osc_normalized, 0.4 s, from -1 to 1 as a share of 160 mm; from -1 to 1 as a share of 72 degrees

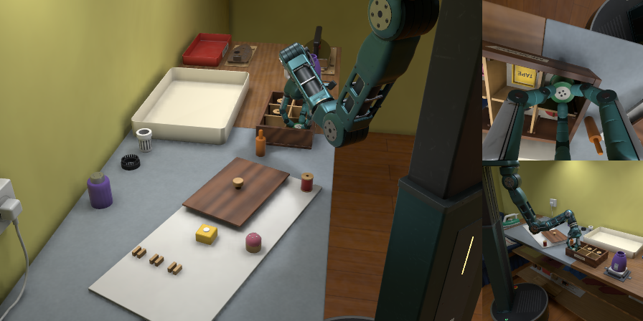R 489 -110 864, 0 0 -100, -48 88 0, 29, tips 0 -21 152, 20 12 153, -20 11 153. Base. Camera -584 822 1616, 70 -47 -53, -56 -83 -1

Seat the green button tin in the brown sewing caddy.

[0.002, -0.002, 0.001, 0.000, 0.000, 0.000, 0.55, 0.000, -0.060, 0.012, 0.056, 0.034, 0.019, -0.066, 0.041, 0.025, 0.000, 0.000, 0.000]
